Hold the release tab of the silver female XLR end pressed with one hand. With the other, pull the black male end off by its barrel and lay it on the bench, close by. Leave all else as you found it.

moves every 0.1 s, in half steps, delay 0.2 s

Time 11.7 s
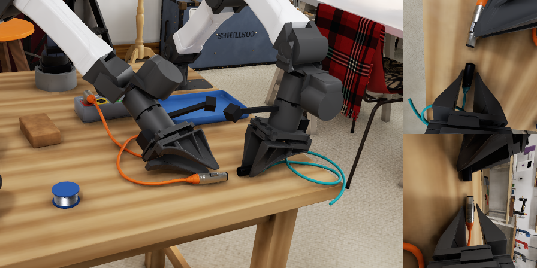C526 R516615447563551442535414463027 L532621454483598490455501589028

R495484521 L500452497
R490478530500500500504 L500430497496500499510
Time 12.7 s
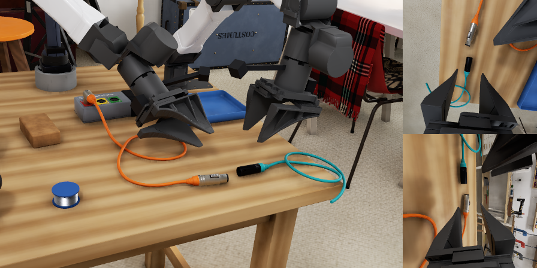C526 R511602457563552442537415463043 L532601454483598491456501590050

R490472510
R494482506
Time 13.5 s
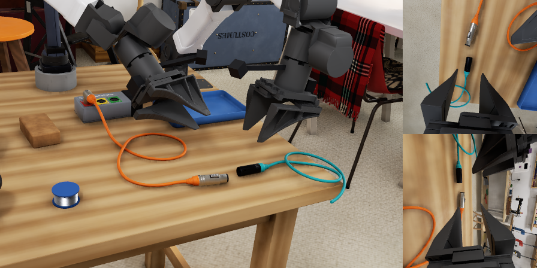C526 R509596459562553442538415463043 L532601454483598490456501590050

hold
hold
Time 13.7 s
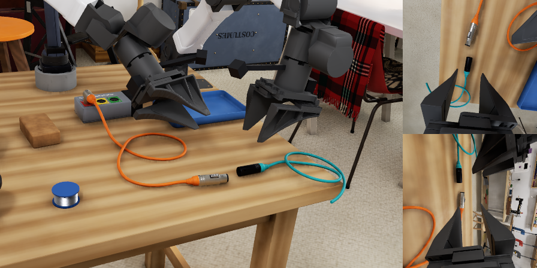C526 R509596459562553442538415463043 L532601454483598490456501590050

hold
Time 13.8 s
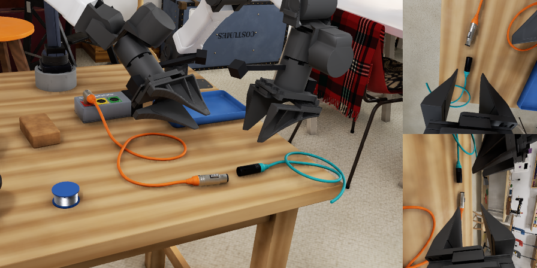C526 R509596459562553442538415463043 L532601454483598490456501590050

hold
hold
hold
hold
hold
hold
hold
hold
L499504499
done
